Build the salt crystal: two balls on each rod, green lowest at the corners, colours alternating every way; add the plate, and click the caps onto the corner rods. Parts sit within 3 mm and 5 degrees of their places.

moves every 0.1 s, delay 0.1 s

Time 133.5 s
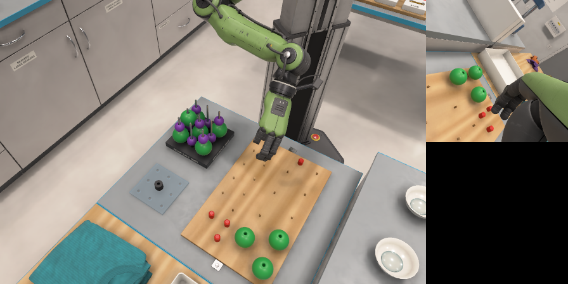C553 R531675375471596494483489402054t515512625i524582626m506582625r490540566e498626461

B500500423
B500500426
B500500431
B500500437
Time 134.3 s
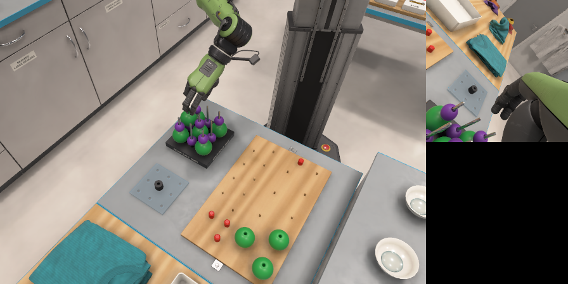C553 R486675415471596507443489418054t515512625i524582626m506582625r490540566e492626503

B500500480
R500500498 B500500490
R500500498
R501500499
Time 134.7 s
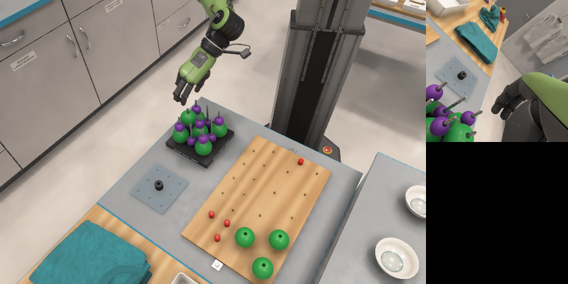C553 R481675422472596509438489422054t515512625i524582626m506582625r490540566e493627510

hold
hold
R500500499t500499500i500501500m500501500
R499501490501498501500t500497500i500502500m500502500
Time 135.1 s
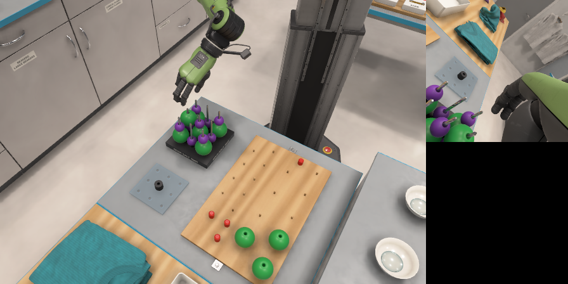C553 R481675422472596509438489422054t515512625i524582626m506582625r490540566e494627510

R499503479501495501500
R500504463501491501500
R502504451502488502500
R506502445502486502500
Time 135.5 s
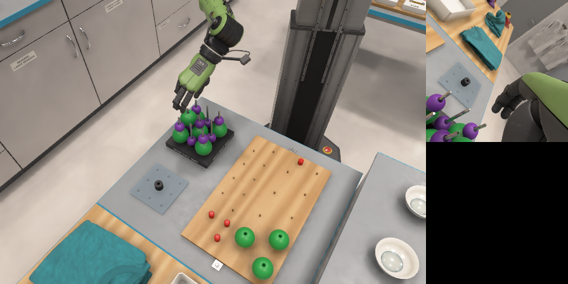C553 R481676416471595509442490419058t515510625i524583626m506583625r490540566e499635503

R509501445501485502500
R512499446501485503500
R515496448500484503500
R518495448499484503500
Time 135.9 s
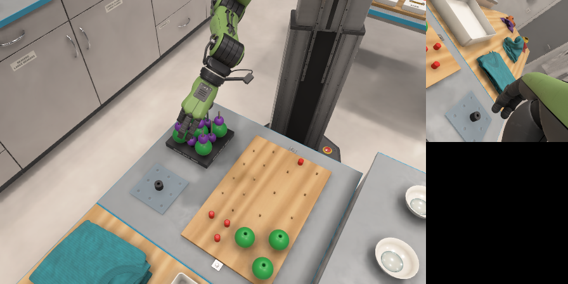C553 R484677390466594505463491408059t515510625i524583626m506583625r490540566e511646483

R520495449499485503500
R522494450499485503500
R524493451498485504500
R526493452498485505500
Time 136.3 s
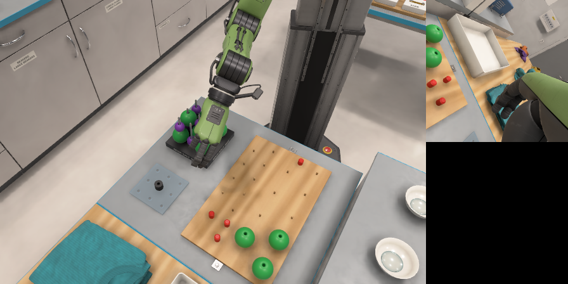C553 R491675370462593497482490402059t515510625i524583626m506583625r490540566e522649464

R527494452497485505500
R529496452497485505500
R531500454497485506500
R532508457496485506500
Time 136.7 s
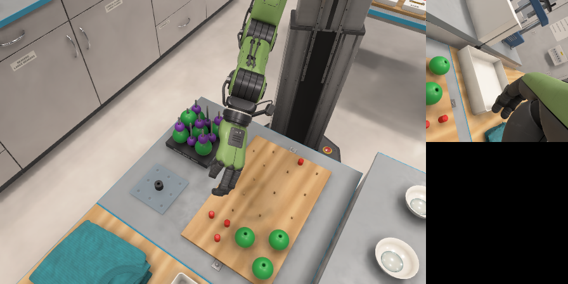C553 R503672346457589484508486401059t515510625i524583626m506583625r490540566e532646448

R532518462496486506500
R528532473497489505500
R522542485497492503500
R514539496
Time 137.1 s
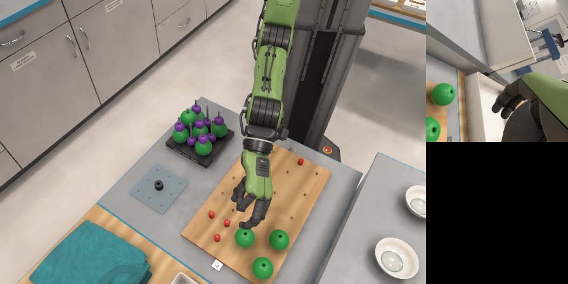C553 R515679330454584472529484406059t515510625i524583626m506583625r490540566e541642438

R507529502499498500500
R502516504
hold
R501501500500500500500
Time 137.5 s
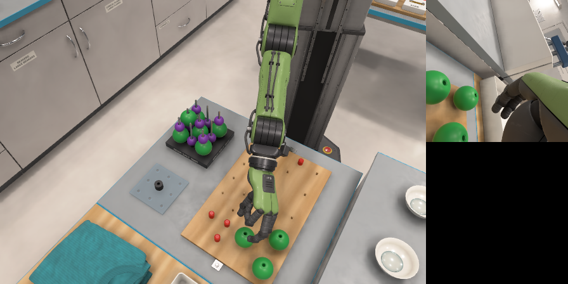C553 R519692329454583468533483407059t515510625i524583626m506583625r490540566e543642437

hold
R500500500
hold
hold
R499499501
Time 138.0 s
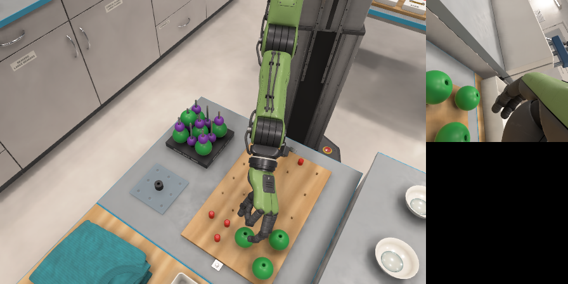C553 R519692329454583468533483407059t515510625i524583626m506583625r490540566e543642437

hold
R499500501
hold
hold
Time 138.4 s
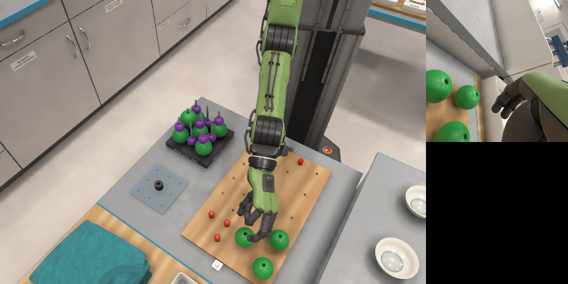C553 R519692329454583469532483407059t515510625i524583626m506583625r490540566e543643437

hold
R500502500
R500509500e500509500
R500517500e500518500
R500521500e500523500
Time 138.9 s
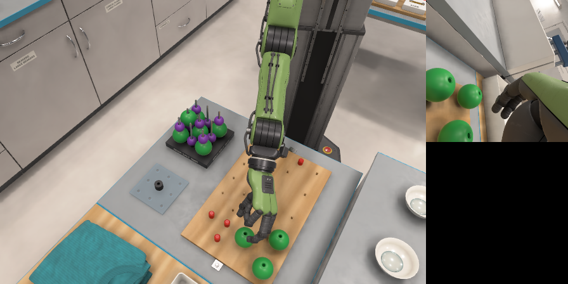C553 R519693329454583468532483407059t515510625i524583626m506583625r490540566e543644437

R500517499e500519500
R500510500e500511500
hold
hold
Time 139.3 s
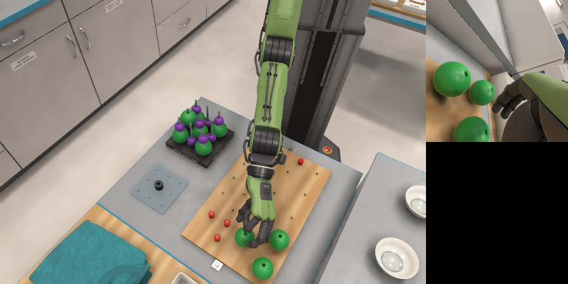C553 R519701329454583469532483407059t515510625i524583626m506583625r490540566e543652437

R501510500
R500519500
R500521500
R500518500t500504500i500497500m500496500
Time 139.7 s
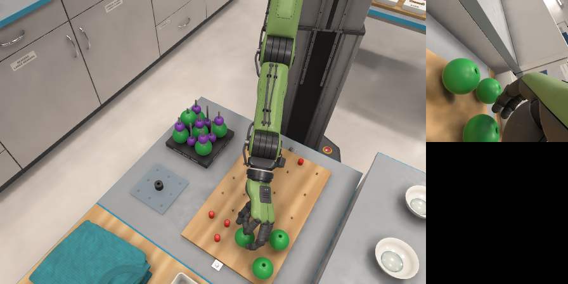C553 R519706329454583468532483407059t515510625i524583626m506583625r490540566e543651436

R501511500t500512500i500489500m500489500
R501504500t500507500i500493500m500493500
Rt500505499i500498499m500498499r500500499
Rt501510498i499497499m500497499r500500497
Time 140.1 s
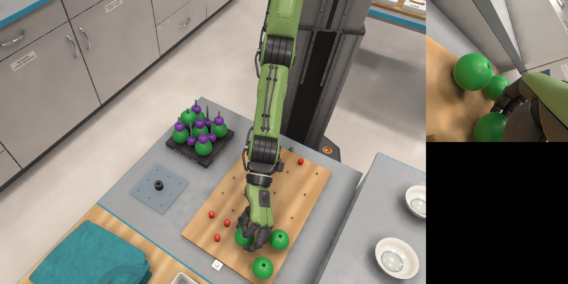C553 R519710329454583468533483407047t515515625i524577626m506577626r490540566e543649435

Rt501517497i499493499m500493498
R500499500r500500497
R500492500t501516497i499490499m500490498r500500497
R500484502t501517497
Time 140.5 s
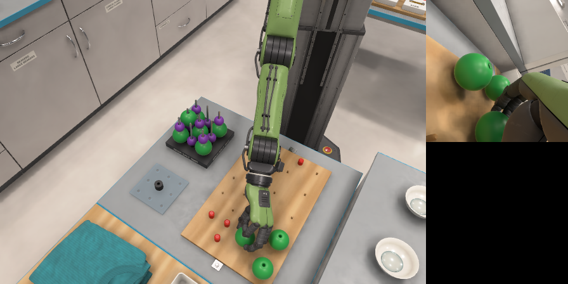C553 R519710329454583468533483407045t515518624i524578625m506577625r490540563e543649435

R498475509500501500500r500500497
R495469519r500501497
R491468530500502501500
R489471539500503501500
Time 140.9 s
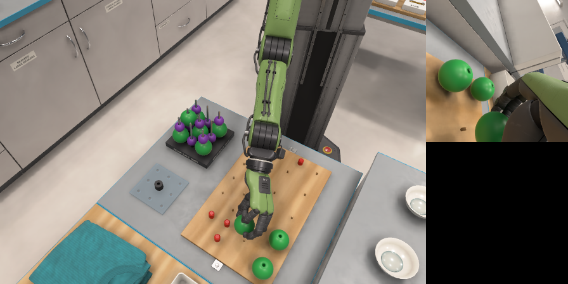C553 R518698335453583469531483407044t515517624i524577626m506576625r490541559e543654442

R488476544500504501500r500501498
R487479546500504501500
R486482547500504501500
R485483549500505501500r500501499
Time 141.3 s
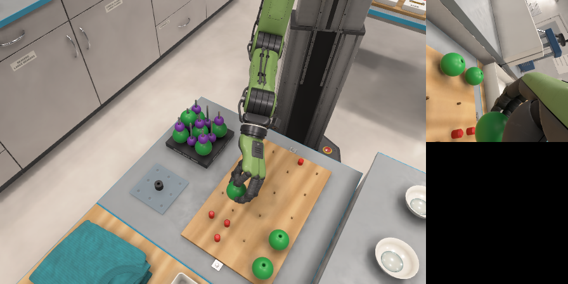C553 R513688354451582471527483405044t515517624i524577626m506576625r490542557e539661459

R485485549500505501500
R485486550500505501500
R485488550499504501500
R485489550499503501500
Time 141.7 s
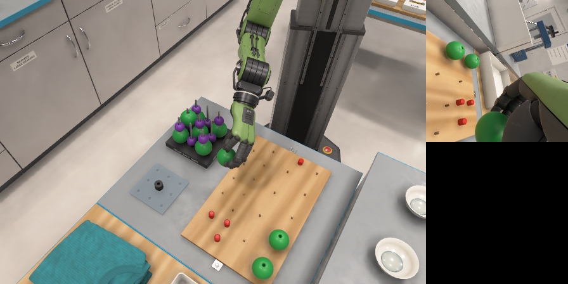C553 R507681375448581474521482404044t515517624i524577626m506576625r490543556e531663478

R484491551499502501500
R484492551499501500500
R485494548500500498500
R487497543502498497500
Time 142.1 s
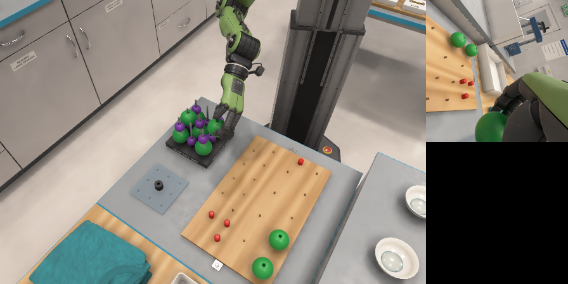C553 R501678397447581473519480404044t515517624i524577626m506576625r490543556e514655502

R490501531502496498500
R495504518502495498500
R499503508
R500501503501499500500
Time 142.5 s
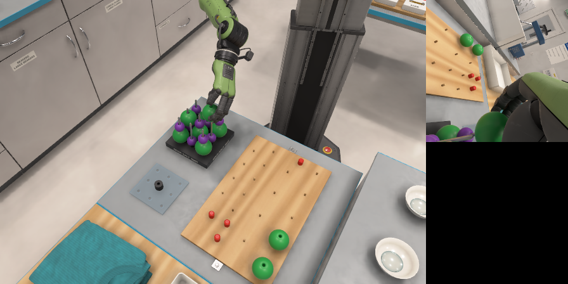C553 R497678408451583473523482404044t515517624i524577626m506576625r490543556e495635514

R500500501
hold
R500501501
R499504501
R499507501501499500500
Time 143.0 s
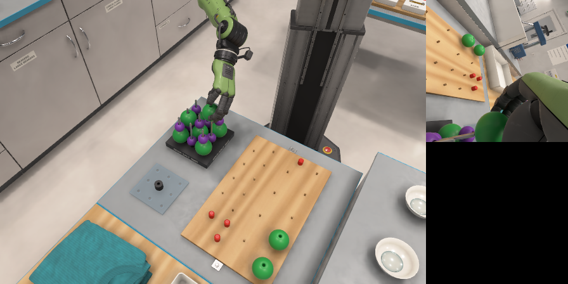C553 R497678408451583473524483404044t515517624i524577626m506576625r490543556e494633515

R500511501
R501515500500499500500
R500524500
R499531501
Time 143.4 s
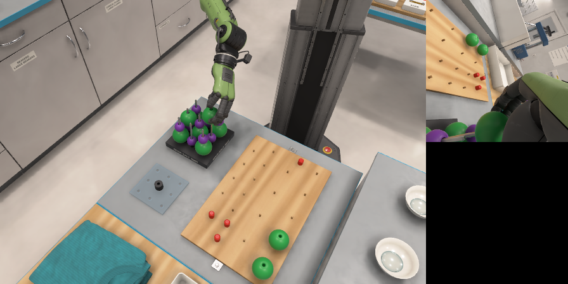C553 R497683408452583472525483405044t515517624i524577626m506576625r490543556e497636516

R499531502
R500526502500499500500t500513498i500493499m500493499
R499516501t500504500i500497500m500497500
R499506501t501499500i500501500m500500499
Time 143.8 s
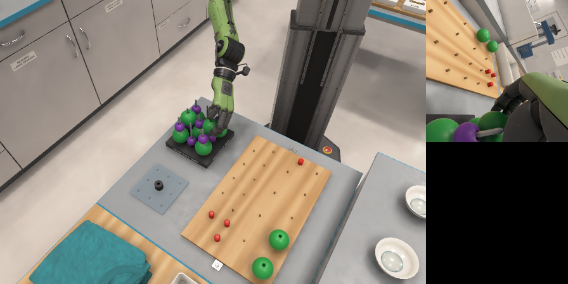C553 R497695408452583472526483405044t515518624i524578626m506577625r490543556e506644517

Rt501497500i499502500m500501500
Rt500496500i499503500m500503500
Rt500496500m500502500
Ri500502500
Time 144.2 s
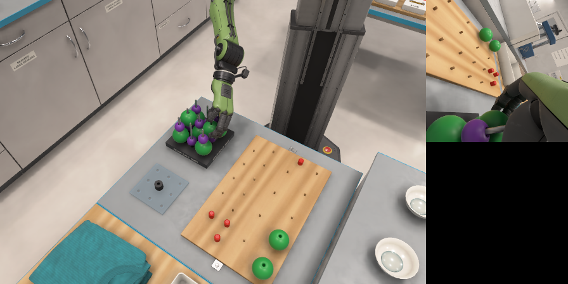C553 R497696409452583472526483405049t515516624i524580626m506579625r490543556e507645517

Ri500501500
hold
Ri500499500r500498504
Rr500499505
Rr500499505
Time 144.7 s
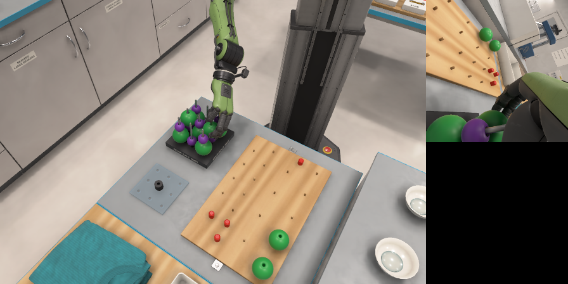C553 R497696409452583472526483405054t515513624i523582626m506581625r490542558e507645517

Rr500499506
hold
hold
R501500499r500500502
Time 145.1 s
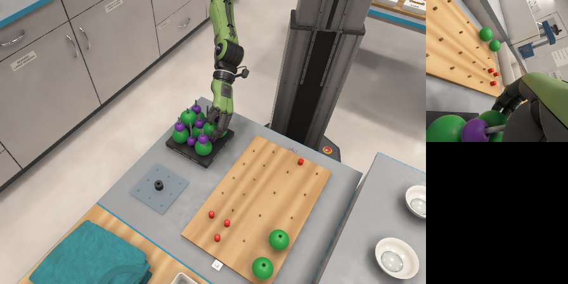C553 R497696409452583472526483405054t515513624i523582626m506581625r490540565e507645517

hold
hold
R501499500
hold
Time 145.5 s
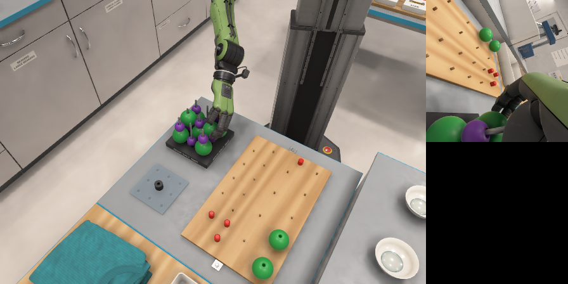C553 R497696409452583472526483405054t515513624i523582626m506581625r490540566e508645517

hold
R500490500
R500479499
R502466496500501501500
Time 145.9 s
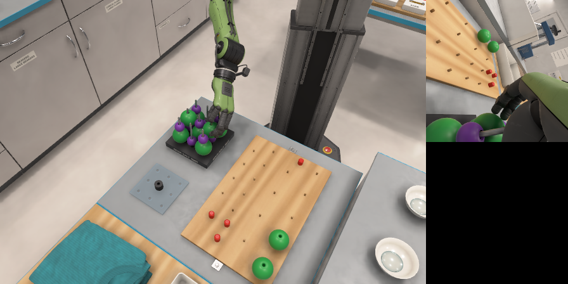C553 R497695409452583472526482405054t515513624i523581626m506581625r490540566e506644517

R506461490499503501500t500497500i500502500m500503500
R512472477498509498500
R518489464498513494500
R522498457499513490500
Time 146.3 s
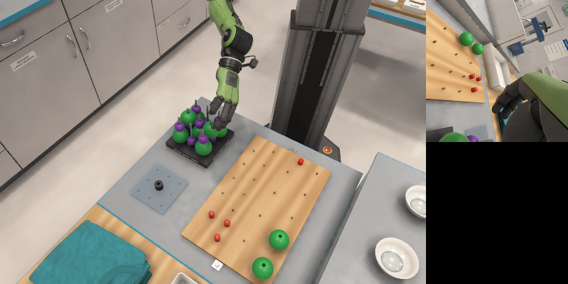C553 R501681402451583474517480403058t515510624i524583626m506583625r490540566e505645512

R521500456500512487500
R518502460500511485500
R517503463500511484500
R516503466500510484500
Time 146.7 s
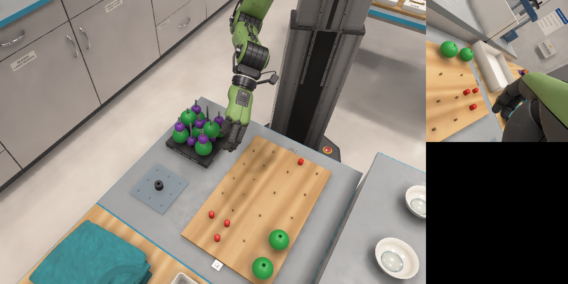C553 R510682385464592482495479402059t515510624i524583626m506584625r490540566e525661490

R516503467499510484500
R515504468499510484500
R514505468499510484500
R514506469499511484500
